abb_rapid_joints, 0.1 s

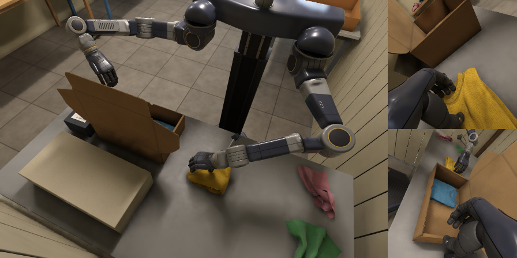R joints 95 78 -67 67 108 -111 -91, 311 -531 981, 0 0 -100, 34 94 0, 22, tips 15 28 124, 21 66 125, 4 65 125, -12 66 121, -27 68 109. L joints 26 74 -104 82 101 -45 -45, 449 -17 809, 0 1 -100, 1 100 1, 46, tips 15 -16 124, 21 -77 125, 4 -77 125, -12 -78 122, -28 -80 109. Torso joints 549. Base. Camera 848 81 1642, -55 -21 -81, -40 92 4
T_ROB_R: MoveAbsJ [95.4,78.1,-67.1,67.3,108.3,-110.6,-90.9], vmax, fine, tool0;
T_ROB_R: g_MoveTo 22.2;
T_ROB_R: Set_thumb [15.0,28.3,124.1];
T_ROB_R: Set_index [20.9,65.7,125.1];
T_ROB_R: Set_middle [4.3,65.3,125.0];
T_ROB_R: Set_ring [-12.4,65.9,121.3];
T_ROB_R: Set_little [-27.5,68.1,109.4];
T_ROB_L: MoveAbsJ [26.5,73.9,-103.5,81.8,101.4,-45.3,-44.9], vmax, fine, tool0;
T_ROB_L: g_MoveTo 45.9;
T_ROB_L: Set_thumb [15.2,-16.3,124.3];
T_ROB_L: Set_index [21.0,-77.3,125.3];
T_ROB_L: Set_middle [4.1,-77.2,125.4];
T_ROB_L: Set_ring [-12.5,-77.9,121.7];
T_ROB_L: Set_little [-27.6,-79.6,109.5];
Set_torso [549.5];
Set_base [0.0,0.0,0.0];

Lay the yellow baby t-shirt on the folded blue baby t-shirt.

T_ROB_R: Set_thumb [14.9,27.6,123.9];
T_ROB_R: Set_index [20.8,65.8,124.9];
T_ROB_R: Set_middle [4.1,65.4,124.9];
T_ROB_R: Set_little [-27.4,68.1,109.4];
T_ROB_L: MoveAbsJ [26.3,73.1,-103.7,81.2,101.0,-45.0,-45.4], vmax, fine, tool0;
T_ROB_L: g_MoveTo 46.1;
T_ROB_L: Set_thumb [15.3,-16.2,124.3];
T_ROB_L: Set_index [21.0,-77.6,125.3];
T_ROB_L: Set_middle [4.2,-77.2,125.4];
T_ROB_L: Set_ring [-12.4,-78.1,121.7];
T_ROB_L: Set_little [-27.5,-79.8,109.5];
